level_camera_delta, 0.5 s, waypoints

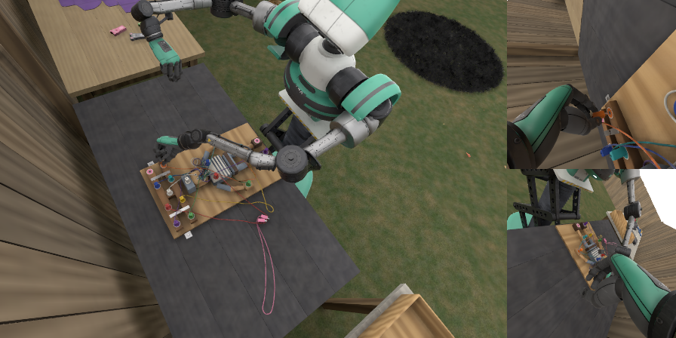R -233 704 749, -11 98 -17, 83 0 -56, 11, tips 22 31 124, 21 63 126, 5 50 120, -9 33 67, -20 34 60. L -257 864 471, -48 71 -52, 73 0 -68, 1, tips 21 -36 125, 21 -59 127, 5 -44 116, -9 -33 67, -20 -34 60. Base. Camera 928, 11 88 46, 99 -12 0

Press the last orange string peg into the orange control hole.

R500500500500500500501t500500500i500500500m500500500r500500500l501500500 L501507501500500500499t501492498i500507498m500499501r500500501l501500500 B500500500
